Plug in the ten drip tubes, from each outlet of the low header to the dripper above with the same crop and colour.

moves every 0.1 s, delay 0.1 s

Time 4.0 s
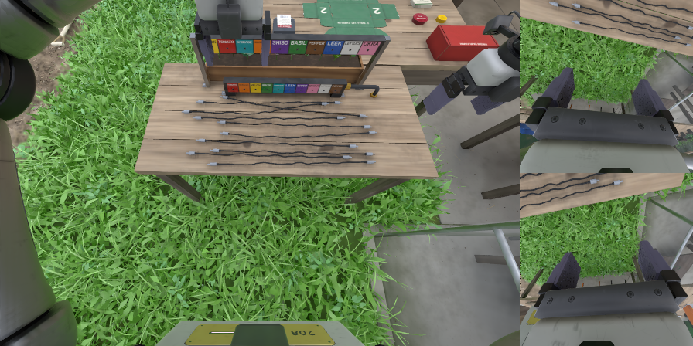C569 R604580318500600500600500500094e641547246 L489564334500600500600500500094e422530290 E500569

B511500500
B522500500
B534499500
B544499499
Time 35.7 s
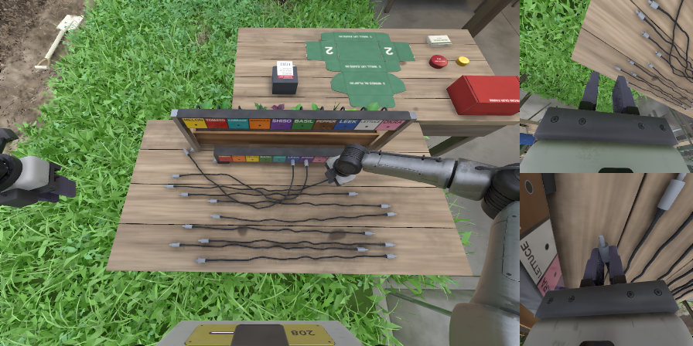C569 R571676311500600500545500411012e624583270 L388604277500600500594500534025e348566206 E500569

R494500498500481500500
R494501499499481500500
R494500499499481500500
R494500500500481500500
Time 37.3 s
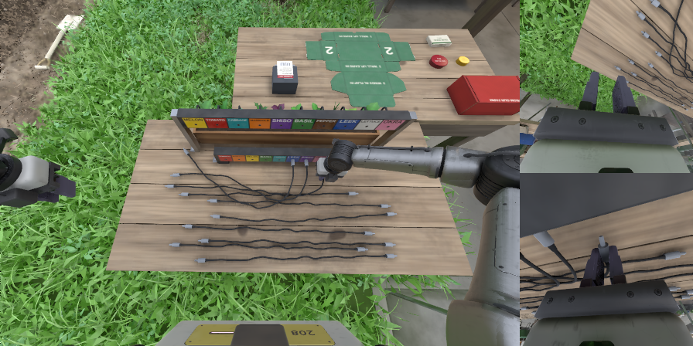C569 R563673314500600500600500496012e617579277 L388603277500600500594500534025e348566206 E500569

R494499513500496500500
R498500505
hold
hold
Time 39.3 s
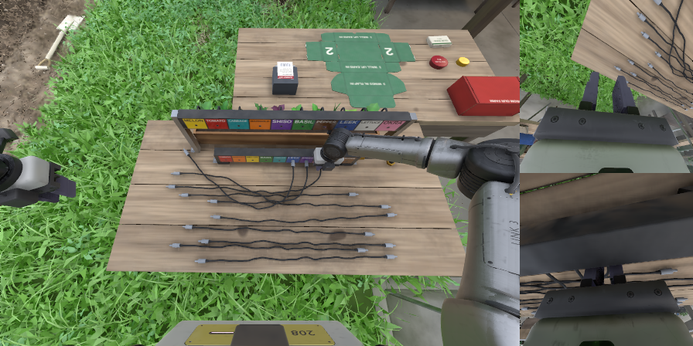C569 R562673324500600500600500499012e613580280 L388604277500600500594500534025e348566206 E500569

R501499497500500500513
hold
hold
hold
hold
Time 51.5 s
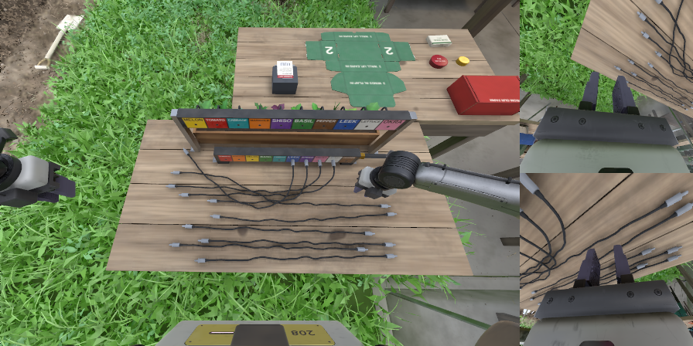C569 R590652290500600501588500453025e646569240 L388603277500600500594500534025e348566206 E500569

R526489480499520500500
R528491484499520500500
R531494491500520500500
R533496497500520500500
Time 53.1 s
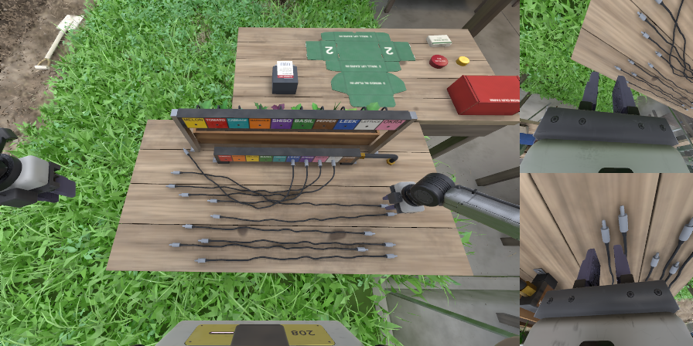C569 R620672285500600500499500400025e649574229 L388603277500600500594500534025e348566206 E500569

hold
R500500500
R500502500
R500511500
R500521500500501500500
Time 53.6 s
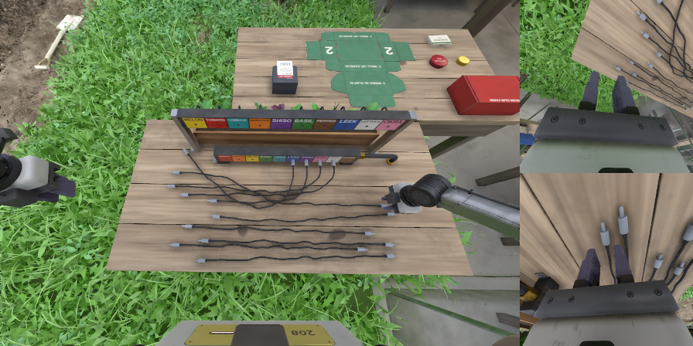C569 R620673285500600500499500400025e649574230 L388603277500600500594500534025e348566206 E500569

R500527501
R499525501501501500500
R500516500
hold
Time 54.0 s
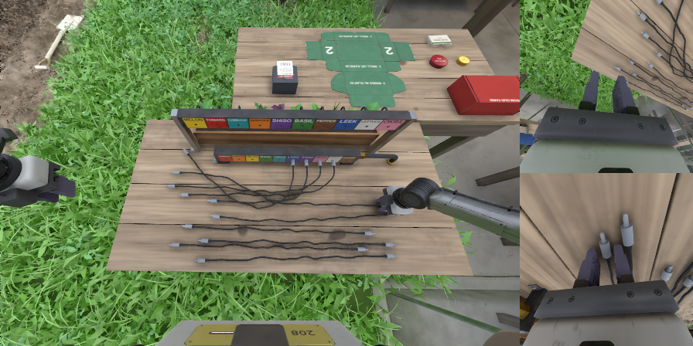C569 R620683285500600500497500400025e647578235 L388603277500600500594500534025e348566206 E500569

hold
R500500500500500500475
hold
hold
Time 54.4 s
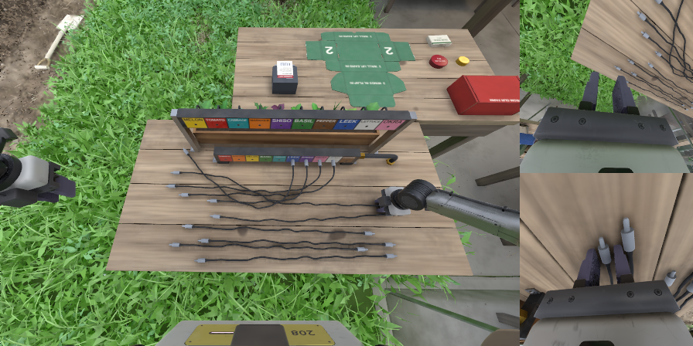C569 R620684285500600501497501400025e647578235 L388603277500600500594500534025e348566206 E500569

hold
hold
hold
hold
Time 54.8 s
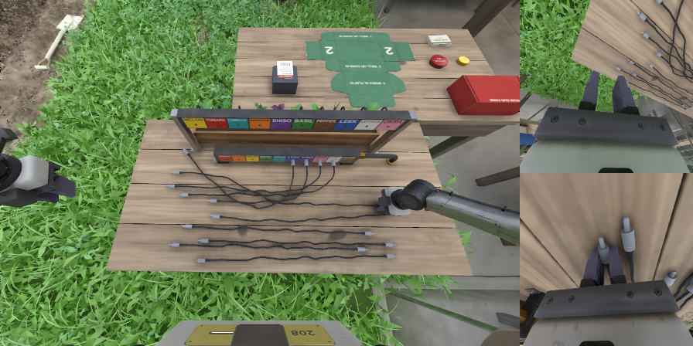C569 R620684285500600501497501400012e647578235 L388603277500600500594500534025e348566206 E500569

hold
R499488501500499500500
R499478503500497500500
R497479509500491500500
R495488515499485500500
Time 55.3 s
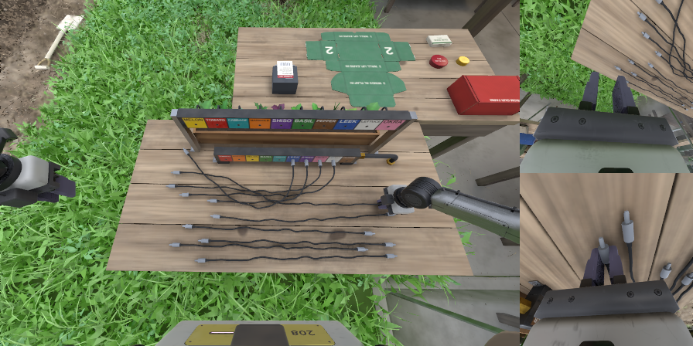C569 R620677286500600501503501400012e648576233 L388603277500600500594500534025e348566206 E500569

R492495519500481500500
R492498520500481500500
R493500519500481500500
R494500519500481500500
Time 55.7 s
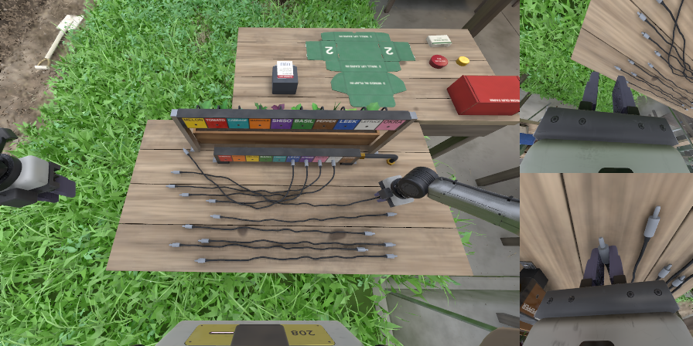C569 R617676294500600500529500404012e646577239 L388603277500600500594500534025e348566206 E500569

R493500519500480500500
R493499519500480500500
R492499518500481500500
R492500518500481500500e492499516
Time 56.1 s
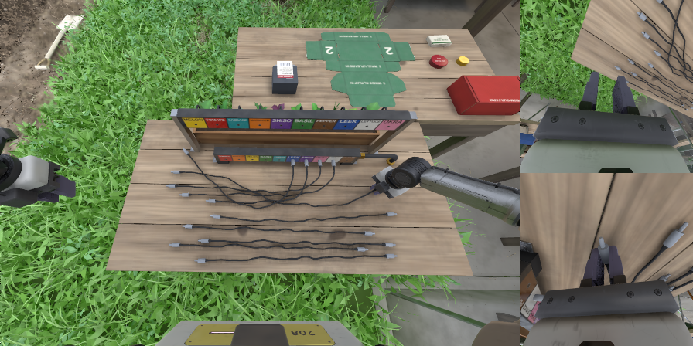C569 R614676302500600500555500416012e643578245 L388603277500600500594500534025e348566206 E500569

R492500516500481500500e491498518
R490500515500480500500e492499515
R488500512500480500500
R486500509500481500500
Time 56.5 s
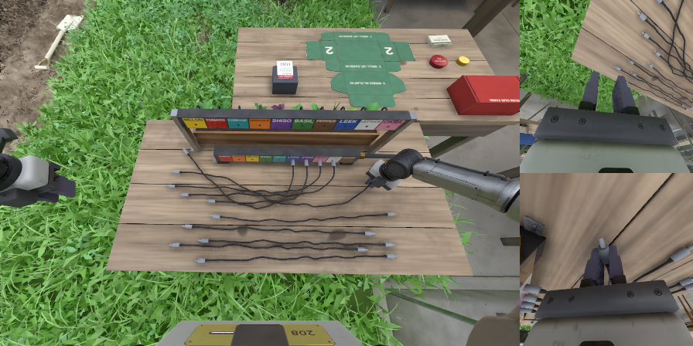C569 R609676308500600500576500435012e639578252 L388603277500600500594500534025e348566206 E500569

R484500506500481500500
R482500503500481500500
R481499501500480500500
R480499501500480500500
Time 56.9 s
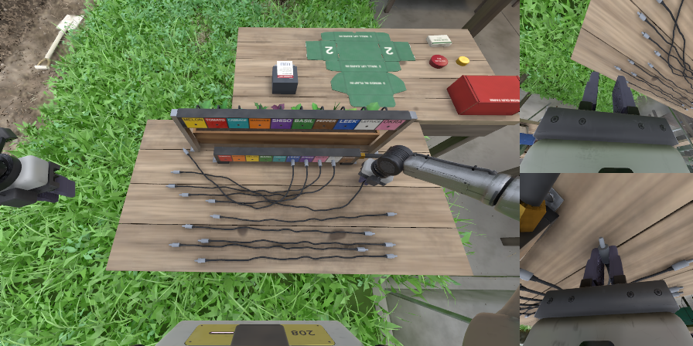C569 R602676310500600500591500459012e637579256 L388603277500600500594500534025e348566206 E500569

R481498503500481500500
R481497504500481500500e492497512
R480495505500481500500
R481495508500482500500
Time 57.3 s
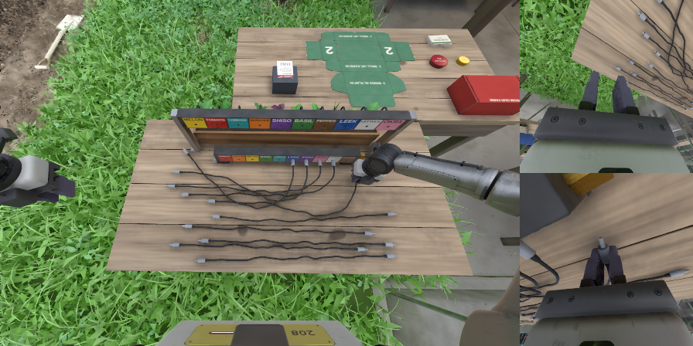C569 R594675311500600500599500485012e634578260 L388603277500600500594500534025e348566206 E500569

R483497514500487500500
R487498518500492500500
R492499513
hold
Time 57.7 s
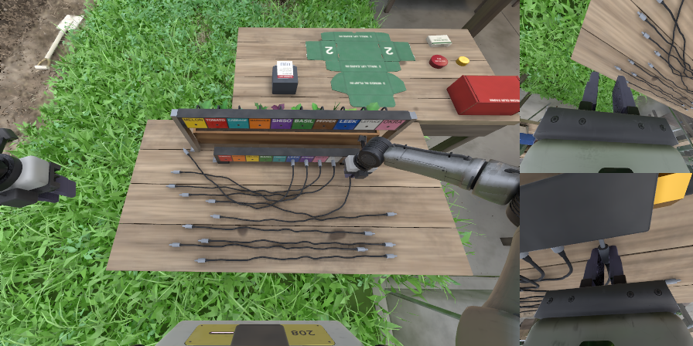C569 R589674317500600500600500499012e629579265 L388603277500600500594500534025e348566206 E500569

R500500500
hold
hold
R501500505
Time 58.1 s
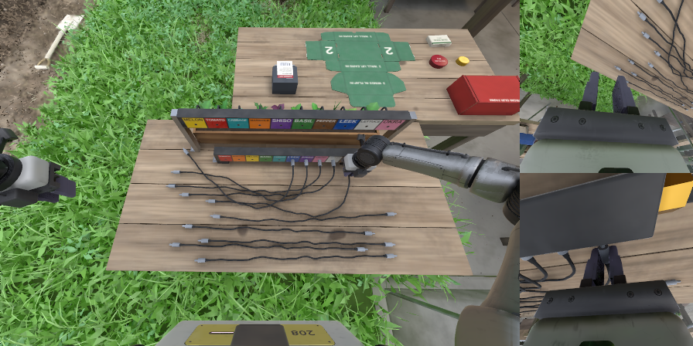C569 R589673317500600500600500499012e629579265 L388603277500600500594500534025e348566206 E500569

R501500509
R501500513
R500499515
R500498517501500500500
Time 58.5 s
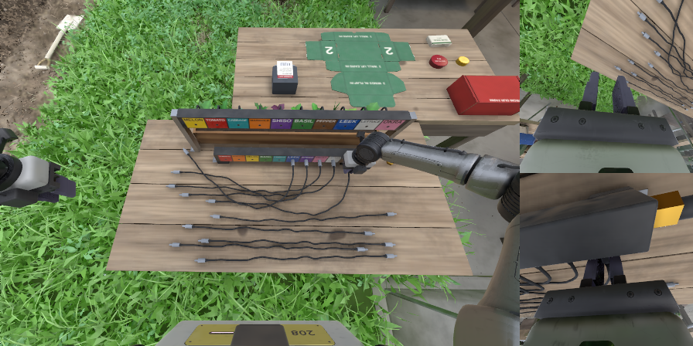C569 R589674321500600500600500499012e627580268 L388603277500600500594500534025e348566206 E500569

R501496520
R501495521
R501494522503500500500
R501494520
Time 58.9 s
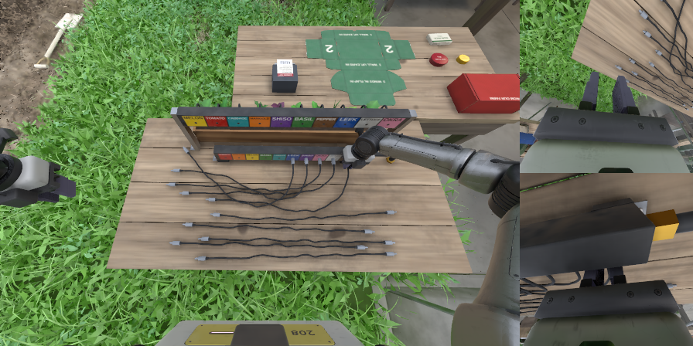C569 R589673325500600498600500499012e625580270 L388604277500600499594500534025e348566207 E500569

R501494518
R501497509e501496500
R501499499503501500500
R501499497
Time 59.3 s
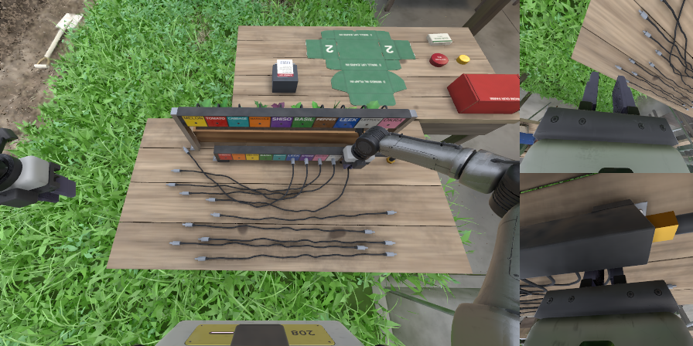C569 R589674324500600500600500499012e626579269 L388603277500600500594500534025e348566206 E500569

hold
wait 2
R500499498500500500513
hold
hold
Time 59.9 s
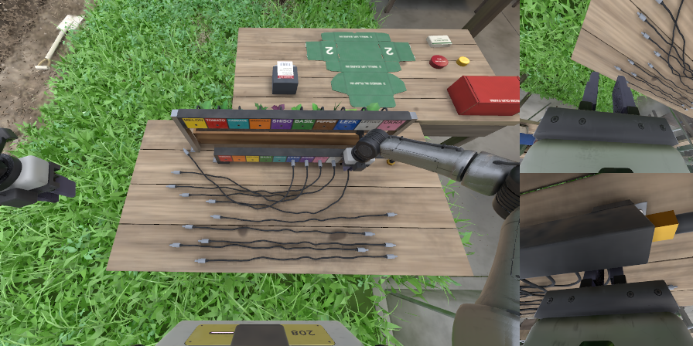C569 R589674323500600500600500499012e626580269 L388603277500600500594500534025e348566206 E500569

hold
hold
hold
hold
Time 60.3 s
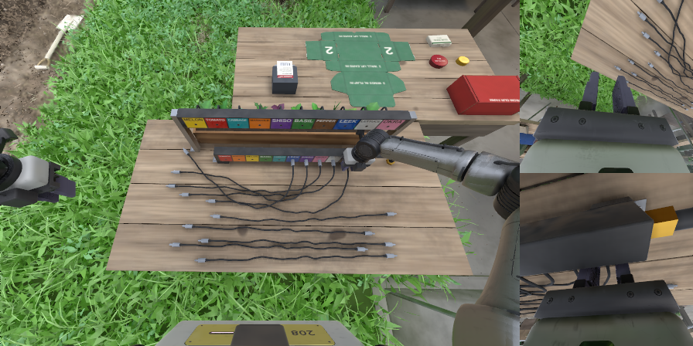C569 R589674323500600500600500499025e626579268 L388603277500600500594500534025e348566206 E500569

hold
hold
R500491495
R500481488
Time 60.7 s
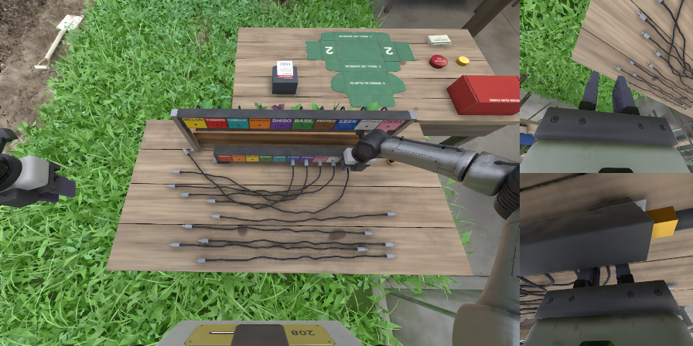C569 R589672322500600500600500499025e627579268 L388603277500600500594500534025e348566206 E500569

R501472477
R501467469
R500459474
R499452485e515478481
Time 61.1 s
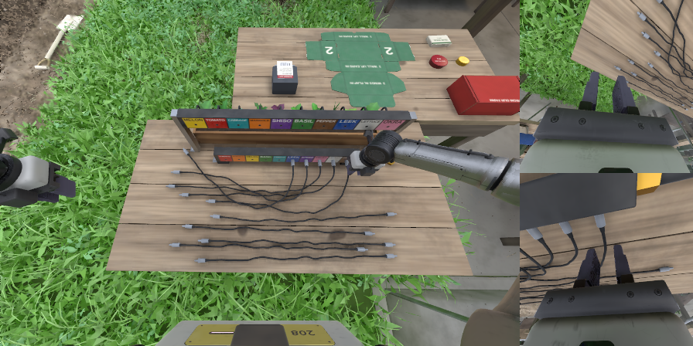C569 R589659312500600501600500499025e636572259 L388603277500600500594500534025e348566206 E500569

R499447495e511476486
R500446499e509477486
R501446500e507480488
R501447500e505482490
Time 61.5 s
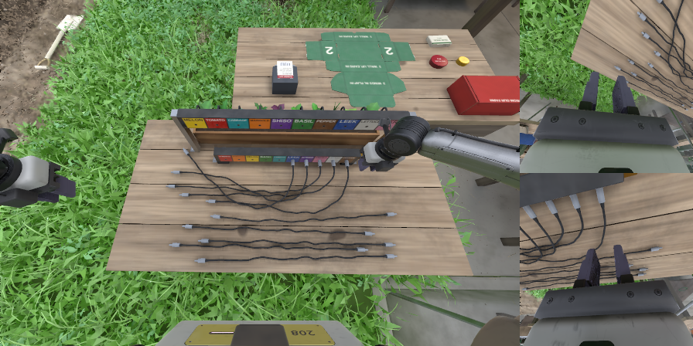C569 R589637311500600501600500499025e640562253 L388603277500600500594500534025e348566206 E500569

R500447500e504482491
R499449500
R500457500
R500470500
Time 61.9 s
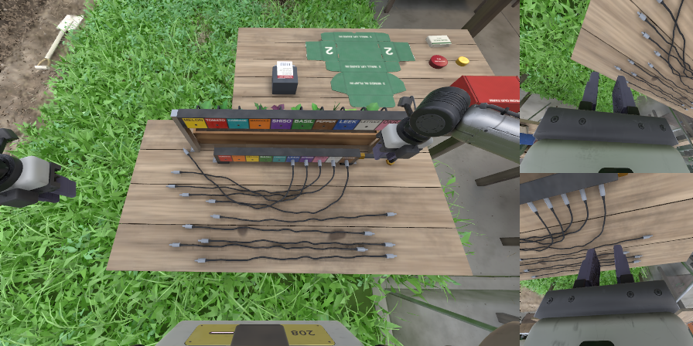C569 R589616311500600501600500499025e641556249 L388604277500600500594500534025e348566206 E500569

R500484500
hold
hold
hold
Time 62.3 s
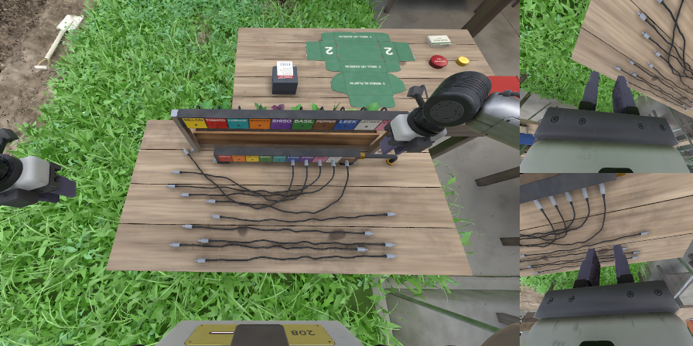C569 R589612310500600500600500499025e641555249 L388604277500600500594500534025e348566206 E500569

B499500503
B498500511
B497500524
B496500537
B494500549
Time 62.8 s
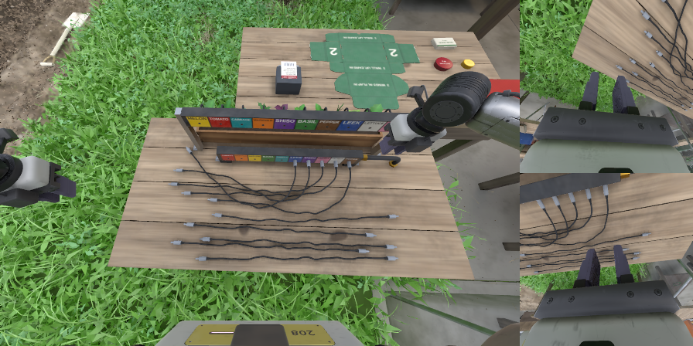C569 R589612311500600500600500499025e640555251 L388604277500600500594500534025e348566204 E500569

B492500558
B491501567
B491502574
B490502579
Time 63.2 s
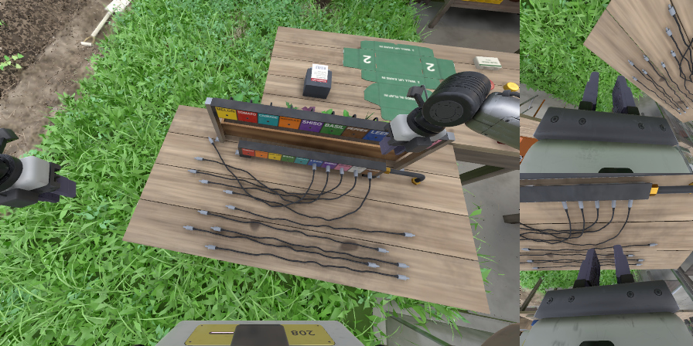C569 R589612311500600500600500499025e639555252 L388604277500600500594500534025e347566202 E500569

B490502581
B490503581
B491504579
B491504575
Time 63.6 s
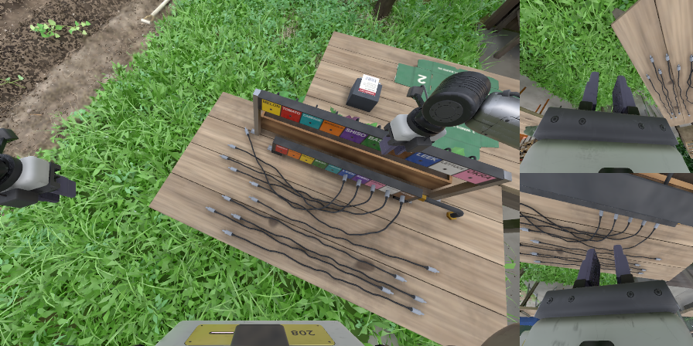C569 R589612311500600500600500499025e639555252 L388604277500600500594500534025e347566202 E500569

B492504568
B494504560
B495504551
B496503540
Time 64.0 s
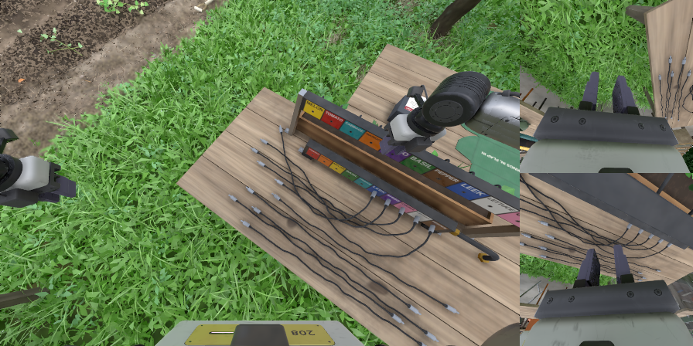C569 R589612310500600500600500499025e640555251 L388604277500600500594500534025e347566204 E500569

B497502527
B499501514
hold
hold
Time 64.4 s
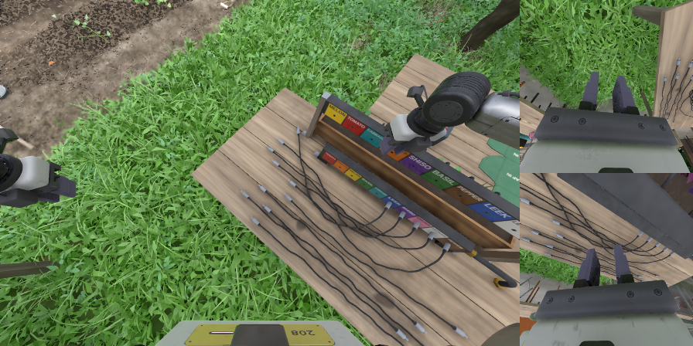C569 R589612310500600500600500499025e641555249 L388604277500600500594500534025e348566206 E500569

hold
hold
hold
R499501501
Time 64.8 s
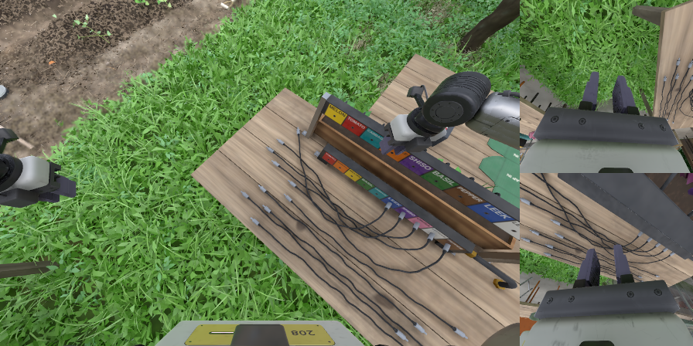C569 R589612311500600500600500499025e641555249 L388604277500600500594500534025e348566206 E500569

R492506504500497500500
R483513508500494500500
R471522513500491500500
R464528517500489500500
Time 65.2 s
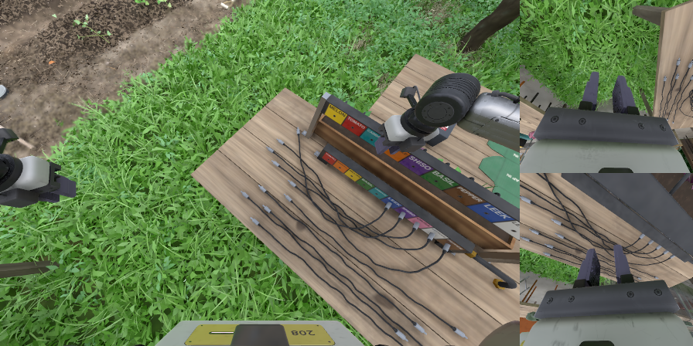C569 R584616313500600500600500504025e638556255 L388604277500600500594500534025e348566206 E500569

R459531518500487500500
R459531519500487500500e470508538
R459531519500487500500e466509538
R460531519501487500500
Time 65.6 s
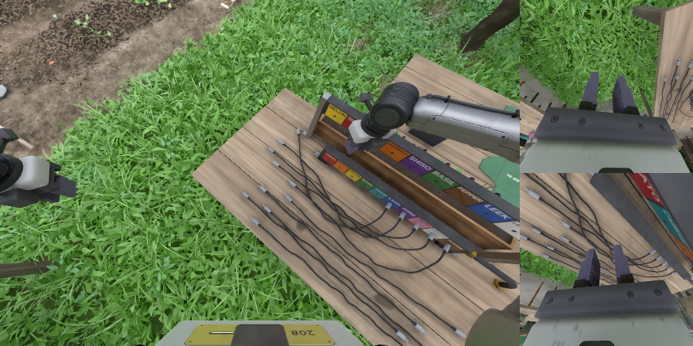C569 R568629320500600500598500522025e625560271 L388604277500600500594500534025e348566206 E500569

R459531518501487500500
R459531518500487500500
R459531519500488501500
R459531519500488501500e458518526
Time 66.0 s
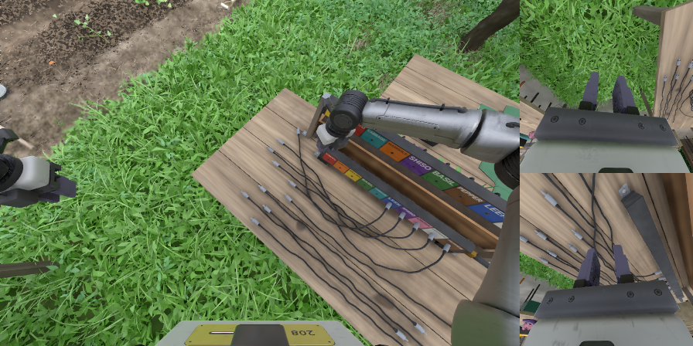C569 R551642328500600500592500540025e610568284 L388604277500600500594500534025e348566206 E500569

R460531518501487500500
R460531519501487500500
R460532518500487500500
R460533518500487500500
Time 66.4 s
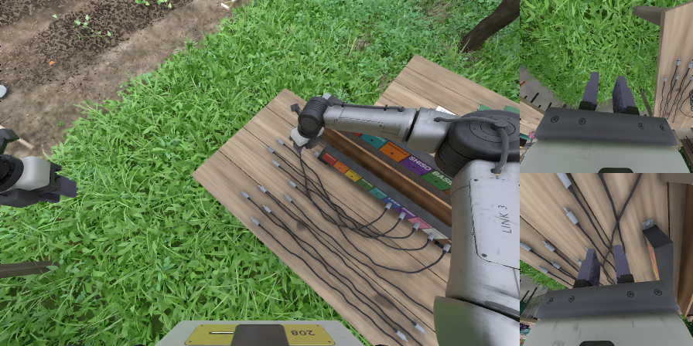C569 R534655336500600500583500556025e592577292 L388604277500600500594500534025e348566206 E500569

R461534518501487500500
R463533517501488500500
R471527514500490500500
R479520510500493500500
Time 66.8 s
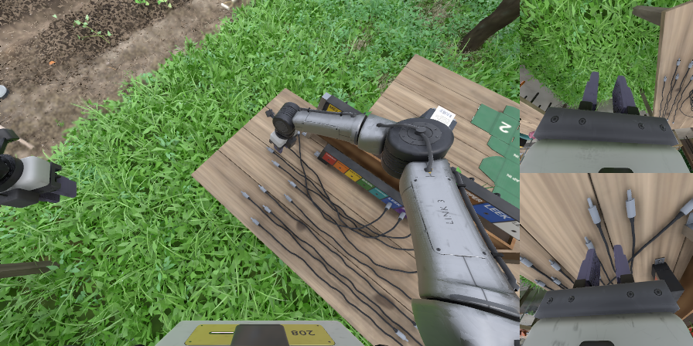C569 R518669343500600500572500570025e572588295 L388604277500600500594500534025e348566206 E500569

R490511506501496500500e483506501
hold
hold
hold
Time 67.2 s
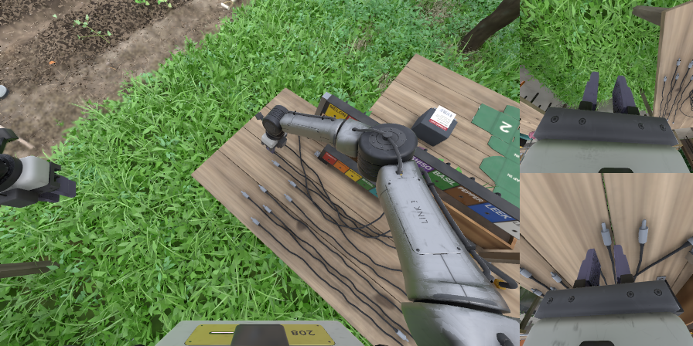C569 R514672345500600500568500573025e568589295 L388603277500600500594500534025e348566206 E500569

hold
hold
R501511500500499500500
R502523500500498500500
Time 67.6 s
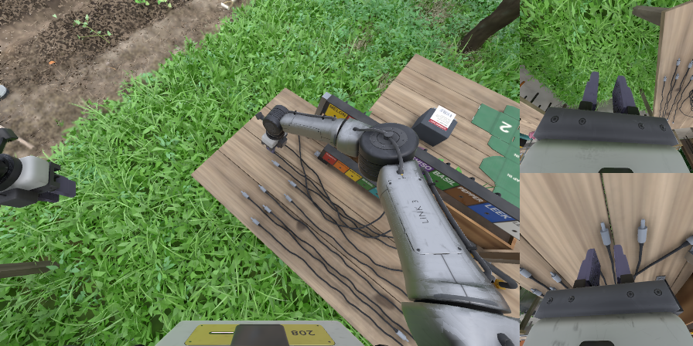C569 R515673345500600500568500574025e568590295 L388603277500600500594500534025e348566206 E500569

R501529499500498500500
R500526499
R500516500500499500500
R501506500
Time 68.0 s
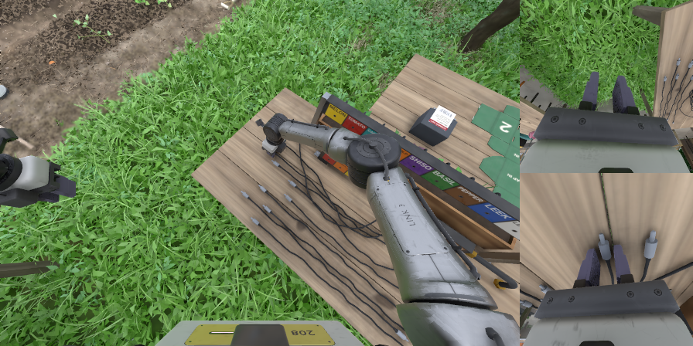C569 R515684345500600500566500575025e564597293 L388603277500600500594500534025e348566206 E500569

hold
R500500500500500500475
hold
hold
hold
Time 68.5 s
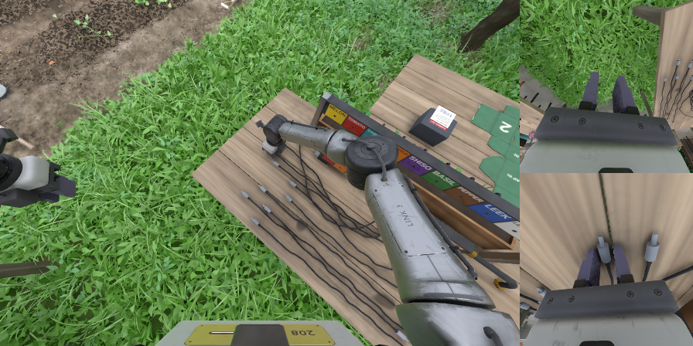C569 R515684345500600500566500575025e564598293 L388603277500600500594500534025e348566206 E500569

hold
hold
hold
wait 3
R501488499500501500500
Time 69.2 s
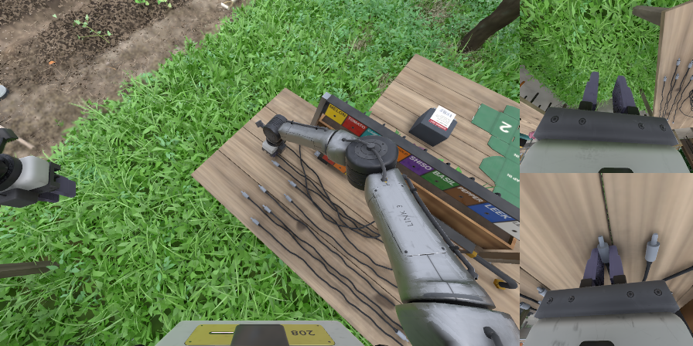C569 R515684345500600500566500575012e564598293 L388603277500600500594500534025e348566206 E500569

R502476495500502500500
R507468482500505500500e531471505
R511468466500508500500e540469503
R515470455499510500500e546469498
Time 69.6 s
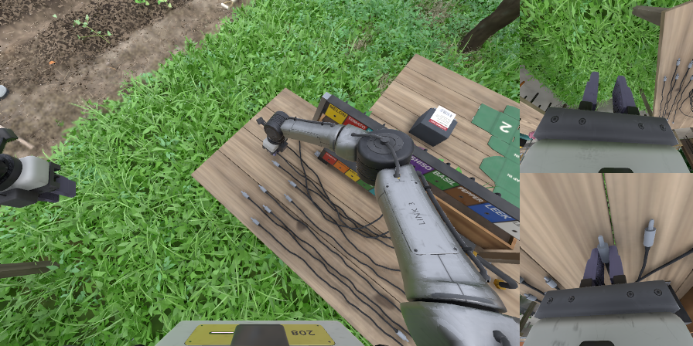C569 R517674340500600501570499572012e575588294 L388604277500600500594500534025e348566206 E500569

R515472450499511500500e543474495
R515473450499512500500e539476493
R516473450499512500500e537477491
R519473451499512500500
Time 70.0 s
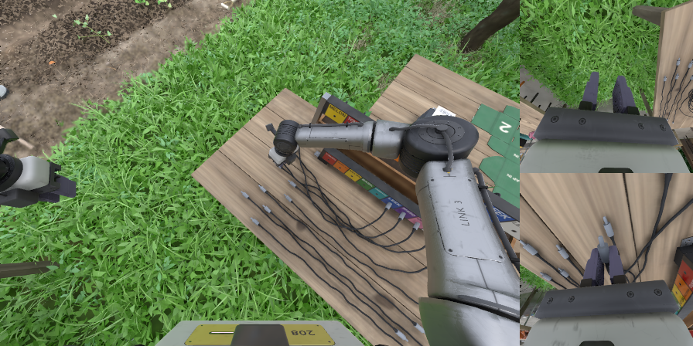C569 R523663320500600501580500560012e592577292 L388604277500600500594500534025e348566206 E500569

R522473453499512500500
R527474456499513500500
R532474460499513500500
R539474465499513500500e543481474
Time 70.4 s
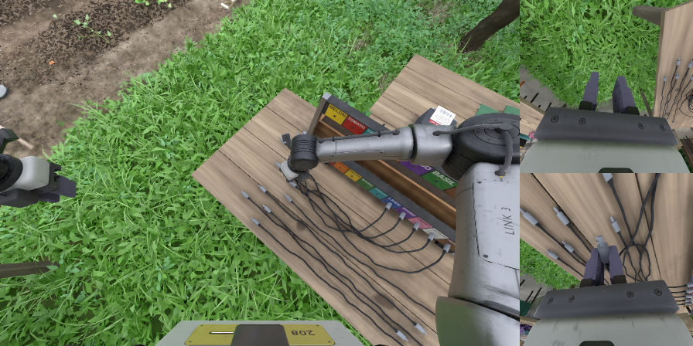C569 R532651301499600501589500545012e608571285 L388604277500600500594500534025e348566206 E500569

R543475470499513500500
R547476475499512499500
R550477478499512499500
R551478480499512500500
